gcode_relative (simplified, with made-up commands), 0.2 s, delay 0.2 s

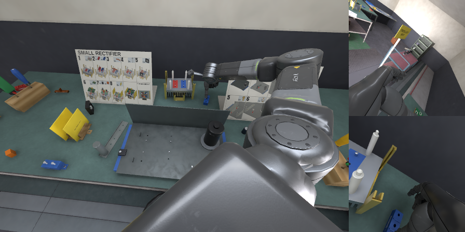R 405 -600 61, -8 -5 -100, 53 -85 0, 61, tips 15 -5 124, 15 99 126, 6 44 74, -10 40 66, -22 39 60. L 428 416 581, 95 6 -30, 10 -99 10, 96, tips 15 12 123, 21 -106 124, 4 -106 125, -13 -107 122, -28 -104 102. Base. Head -39 53. Camera 38 -40 628, 48 -39 -79, -63 -78 0

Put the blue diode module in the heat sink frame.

T1 G91 G1 X-6.0 Y9.1 Z-1.9 A0.0 B0.0 C0.0 S60.1
